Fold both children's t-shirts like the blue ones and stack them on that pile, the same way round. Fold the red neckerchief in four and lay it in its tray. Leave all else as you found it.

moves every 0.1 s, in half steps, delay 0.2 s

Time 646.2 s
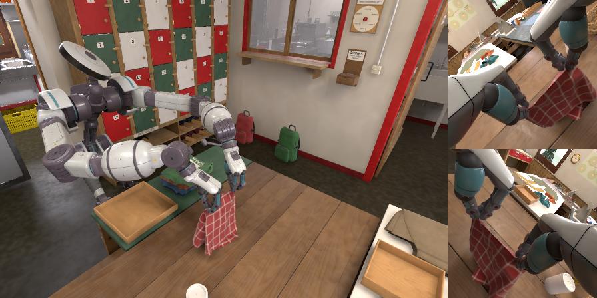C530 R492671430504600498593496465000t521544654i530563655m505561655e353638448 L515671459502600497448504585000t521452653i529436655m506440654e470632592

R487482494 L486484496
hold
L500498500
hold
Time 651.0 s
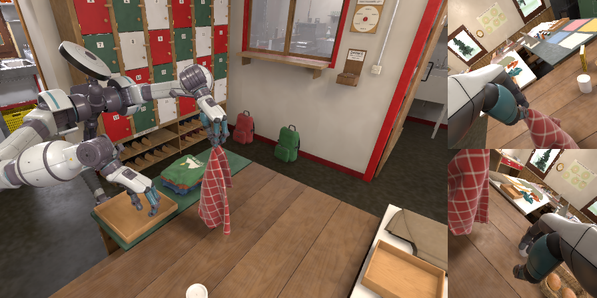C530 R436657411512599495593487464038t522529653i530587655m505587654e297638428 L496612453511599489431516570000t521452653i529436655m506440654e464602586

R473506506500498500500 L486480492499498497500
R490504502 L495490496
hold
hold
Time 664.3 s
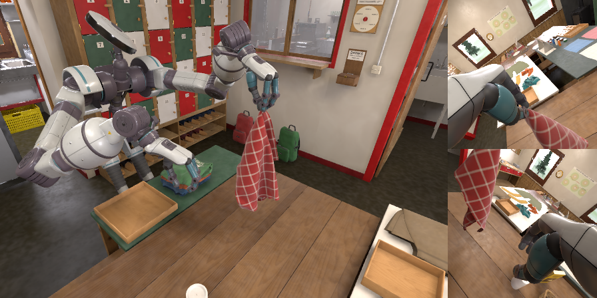C530 R473628410513599495593486466038t522529653i530587655m505587654e341633433 L537576448513598487429518568000t521452653i529435655m506440654e497594564

hold
hold
hold
hold
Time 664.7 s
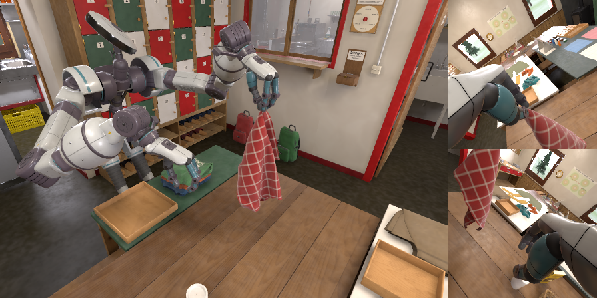C530 R473628410513599495593486466038t522529653i530587655m505587654e341633433 L537576448513598487429518568000t521452653i529435655m506440654e497594564

hold
hold
hold
hold
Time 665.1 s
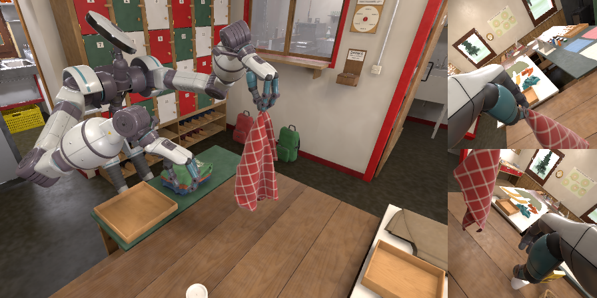C530 R473628410513599495593486466038t522529653i530587655m505587654e341633433 L537576448513598487429518568000t521452653i529435655m506440654e497594564

hold
hold
hold
hold
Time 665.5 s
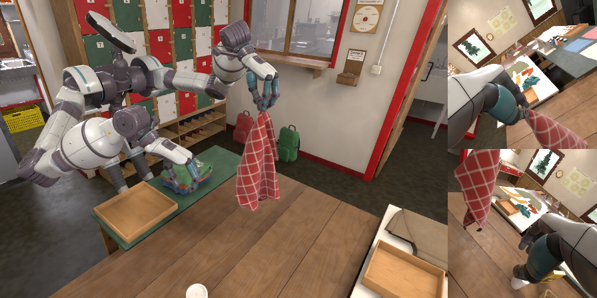C530 R473628410513599495593486466038t522529653i530587655m505587654e341633433 L537576448513598487429518568000t521452653i529435655m506440654e497594564

hold
hold
hold
hold
hold
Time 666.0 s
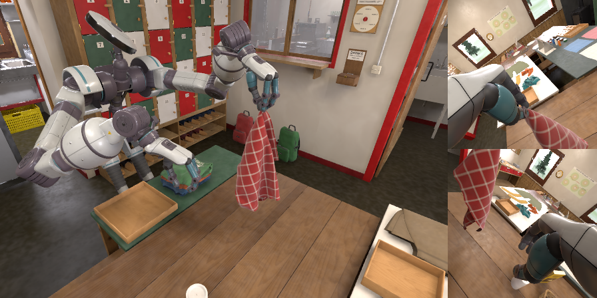C530 R473628410513599495593486466038t522529653i530587655m505587654e341633433 L537576448513598487429518568000t521452653i529435655m506440654e497594564

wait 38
R501500503503502499500 L500498500
R502502505504506495500
R502506510510510491500 L500494500
R503508514514514488500 L500492500
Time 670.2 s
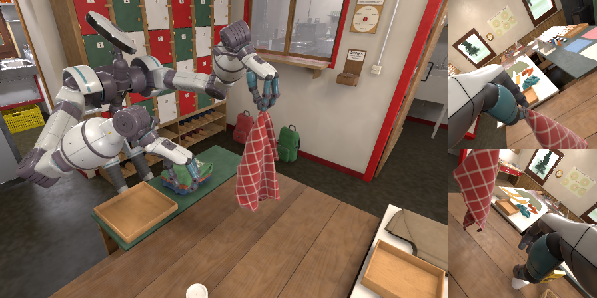C530 R473628410514599496592486465038t522529653i530587655m505587654e341633433 L537575448513598487429518568000t522452653i529435655m506440654e497594564

R504510517517518486500 L498490499
R507512520518522484500 L500490500
R508516521521522483500 L500488500
R509516524521522483500 L500488500
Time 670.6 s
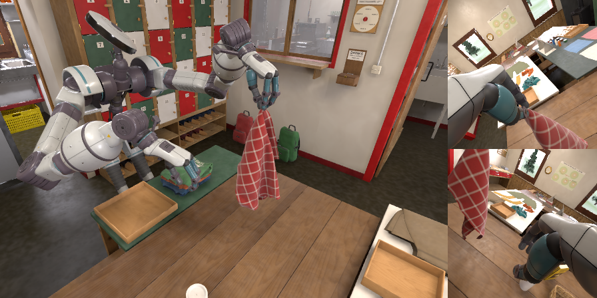C530 R474630413523597504586482453038t522529653i530587655m505587654e339637434 L537574447513598487429518568000t522452653i529435655m506440654e496593564

R508518521521522483500 L500488500
R510518522521522483500 L500488500
R511520520521522483500 L498488499
R511522520521522483500 L498490499
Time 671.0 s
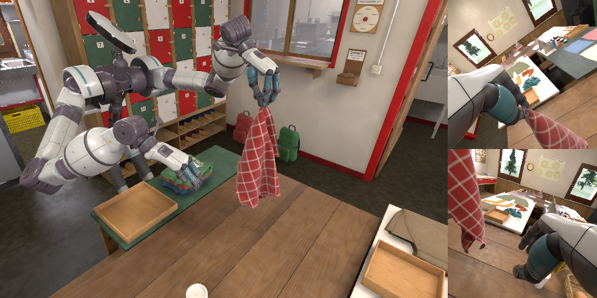C530 R477633418536592514575480437038t522529653i530587655m505587654e337645437 L537571448513598487429518568000t522452653i529435655m506440654e496591563

R513524521521522483500 L500490500
R515524522521522483500 L500488500
R515524522521522483500 L500488500
R514524519521522483500 L499488502
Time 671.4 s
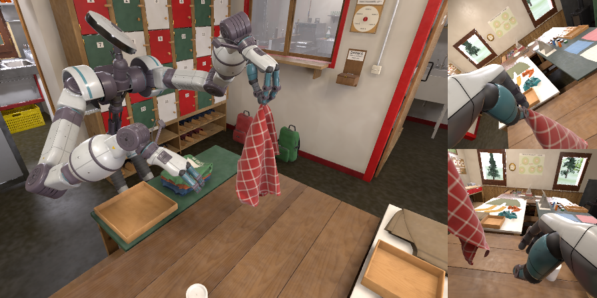C530 R480637423551584521561482423038t522529653i530587655m505587654e336654441 L537569447513598487429518568000t522452653i529435655m506440654e495590563

R515526520519522482500e503546528 L499488502
R517526521519524482500 L502488501
R518528519520524485500 L500490500
R518528519520522485500 L500490500
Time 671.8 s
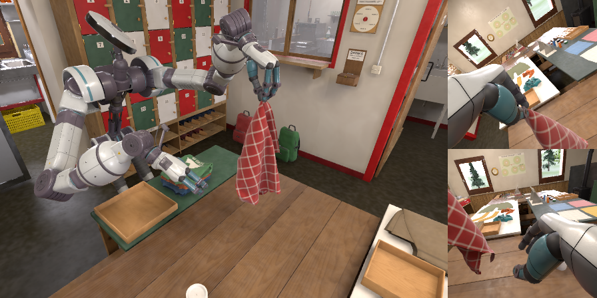C530 R483642427564573523545488412038t522529653i530587655m505587654e336664447 L537567448513598487429518568000t522452653i529435655m506440654e495588562

R521528518521522483500 L502490501
R521530518519520482500 L502488501
R523532517517510477500 L500486500
R522532514514500471500 L498488499
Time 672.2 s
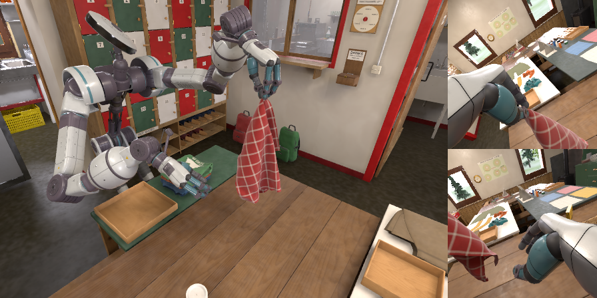C530 R487646430575562522531496405038t522529653i530587655m505587654e339675455 L537565448513598487429518568000t522452653i529435655m506440654e494586562

R522536514511494470500 L498490499
R523538512510492467500e482540542 L498490499
R527540514510490467500e484538541 L500488500
R527542514512490466500e489536541 L500488500
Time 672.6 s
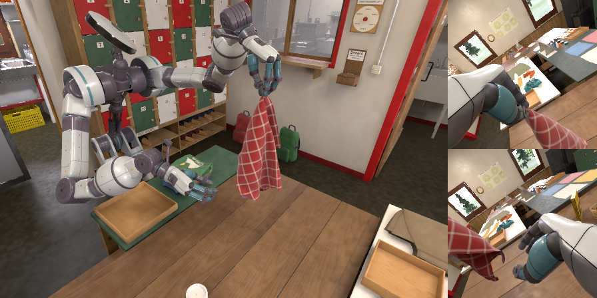C530 R493653434586542528530501405038t522529653i530587655m505587654e339686465 L537562448513598487429518568000t522452653i529435655m506440654e494584561

R526546516512490466500 L501490498
R527544514512492468500 L501490498
R526540511511492470500 L500490500
R524536510509494473500 L499490502
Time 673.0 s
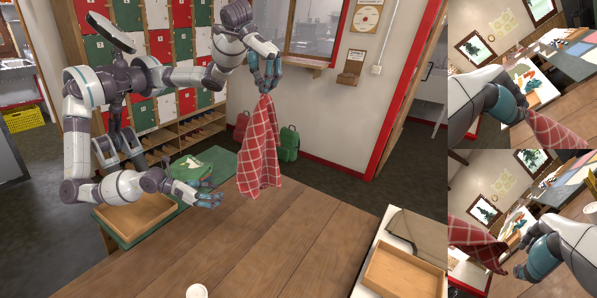C530 R499661437591519537537501407038t522529653i530587655m505587654e337693473 L537560447513598487429518568000t522452653i529435655m506440654e493582560

R517526507506496481500
R510516507505498489500 L500496500
R504506502502498494500
hold
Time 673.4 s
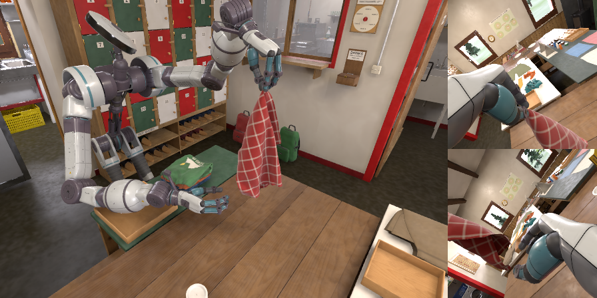C530 R503666439591501541541500409038t522529653i530587655m505587654e337695475 L537558448513598487429518568000t522452653i529435655m506440654e492581560

hold
hold
hold
hold
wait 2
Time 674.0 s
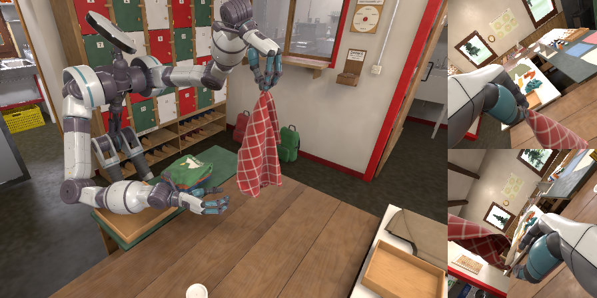C530 R504667440591500542542500409038t522529653i530587655m505587654e337694475 L537558448513598487429518568000t522452653i529435655m506440654e492580560

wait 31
Re496496494
Re490484478
Re486474468
Re485470465
Re486472466
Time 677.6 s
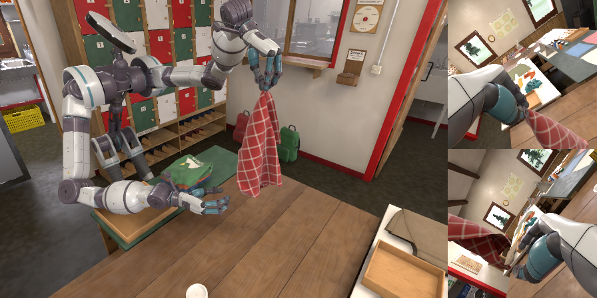C530 R504667440591500542542500409038t522529653i530587655m505587654e336693473 L537558448513598487429518568000t522452653i529435655m506440654e492580560

Re487474468
Re490474472
Re491474475
R499500497e491476475
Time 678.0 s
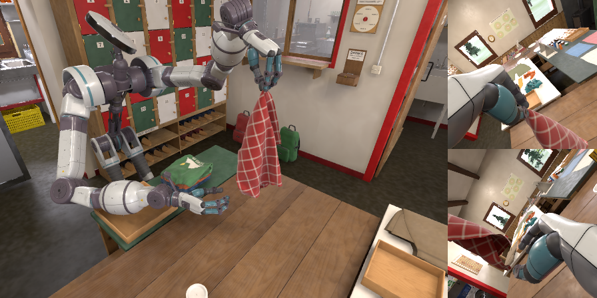C530 R504667440591500542542500409038t522529653i530587655m505587654e333687466 L537558448513598487429518568000t522452653i529435655m506440654e492581560

Re493476475
Re493476475
R500498500500502500500e494476478
Re496476479
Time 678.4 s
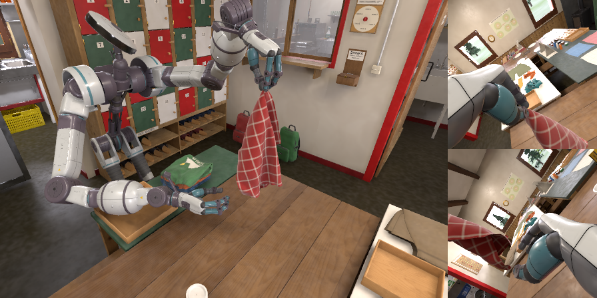C530 R503667440591500542542500409038t522529653i530587655m505587654e332683461 L537558448513598487429518568000t522452653i529435655m506440654e492581560

R500498500
hold
hold
hold
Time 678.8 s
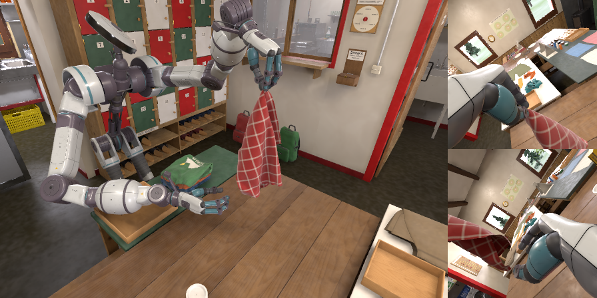C530 R504667440591500541541500409038t522529653i530587655m505587654e331678457 L537558448513598487429518568000t522452653i529435655m506440654e492580560

R504500502t500501500i500498500
R509500504t500504500i500496500m500496500
R520500509t500503500i500498500m500499500
R529500513t500507499i500495499m500498500
R539500517t500502500i500498500m500499500
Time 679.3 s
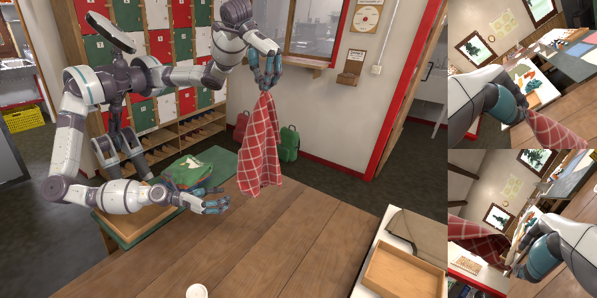C530 R504667440591500541541500409035t522530653i530585655m505586654e332678457 L537558448513598487429518568000t522452653i529435655m506440654e492580560

R542500518498500499500t500503499i500497499
R544500519t500507498i500494499m500497499e541502507
R541500520t500499500i500501500m501500500e541500507
R542500518t500503500i500498500m500499500e542502509
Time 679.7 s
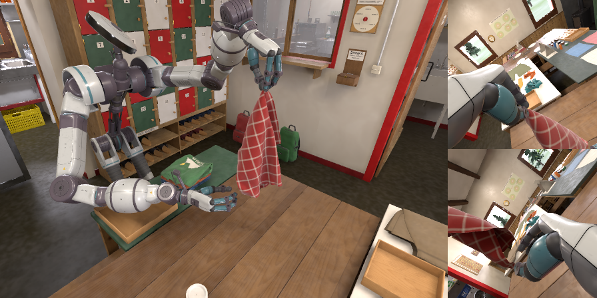C530 R513667444591500542542500409027t522535653i530581654m506584654e339680460 L537558448513598487429518568000t522452653i529435655m506440654e492580560

R542500518t499495502i500504501m500500501e542504514
R539502517e538502512
R533502514e534502512
R524500510t500499500e525502508
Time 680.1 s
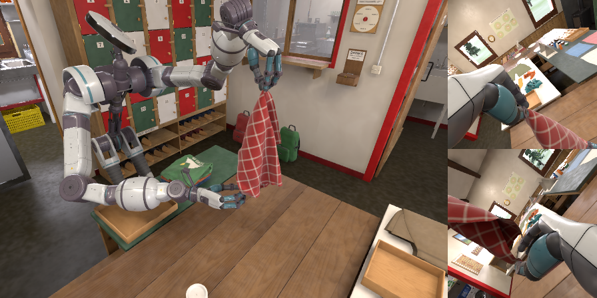C530 R522667448591500542542500409026t521536653i530580654m506583654e348680461 L537558448513598487429518568000t522452653i529435655m506440654e492580560

R515500506e515502506
R506500502e506500502
Re502500501
hold
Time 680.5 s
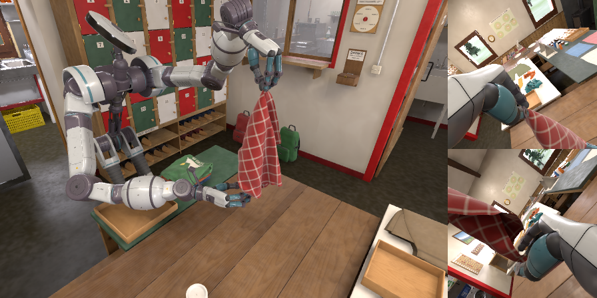C530 R527667450591500542542500409028t521534653i530582655m506583655e353681463 L537558448513598487429518568000t522452653i529435655m506440654e492580560

hold
hold
hold
hold
hold
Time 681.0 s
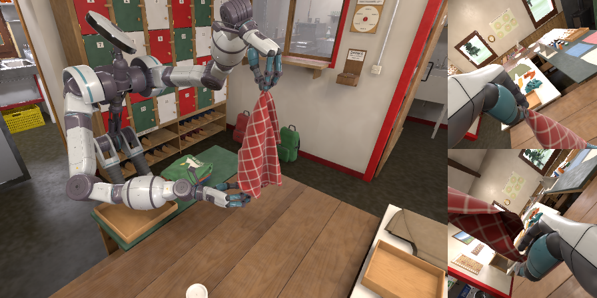C530 R527667450591500541541500409028t521534653i530582655m506583655e354681463 L537558448513598487429518568000t522452653i529435655m506440654e492580560

R502498501t500502500i500498500m500498500
R504496502t500506500i500495500m500495500
R504494502i500495500m500495500
R504496502t500505500i500495500m500495500
Rt500505500i500495500m500495500
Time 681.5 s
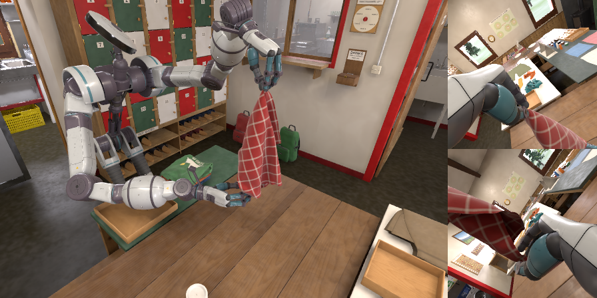C530 R527666450591500541541500409022t521537653i530579655m506580655e354680463 L537558448513598487429518568000t522452653i529435655m506440654e492580560

Rt500504500i500495500m500495500
Rt500505500i500494500m500494500
Rt500505500i500494500m500494500
Rt500505500i500494500m500494500
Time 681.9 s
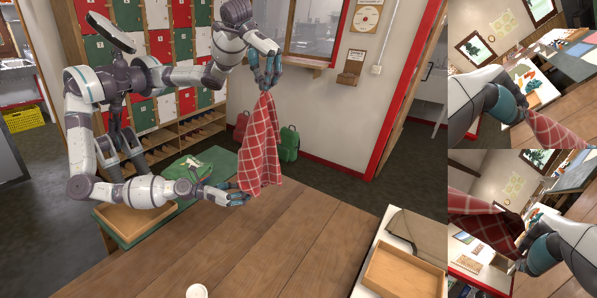C530 R527666450591500541541500409010t521543653i530573655m506574655e354680463 L537558448513598487429518568000t522452653i529435655m506440654e492580560

Rt500505500i500494500m500494500
Rt500505500i500494500m500494500
Rt500505500i500494499m500494500
Rt500506499i500494498m500495499
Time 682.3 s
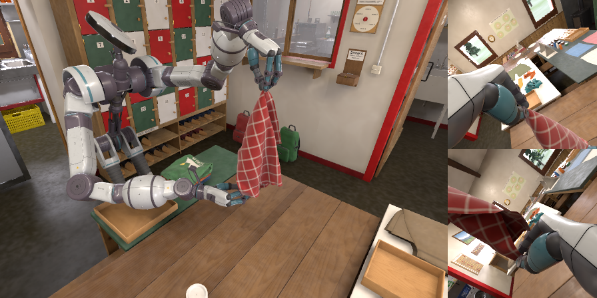C530 R527666450591500541541500409000t522548654i530567655m506566655e354680463 L537558448513598487429518568000t522452653i529435655m506440654e492580560

Ri500494498m500498499
Rt501512496i499490497m500497498
Rt502517494i499486495m501496497
Rt502519493i499485494m501495497
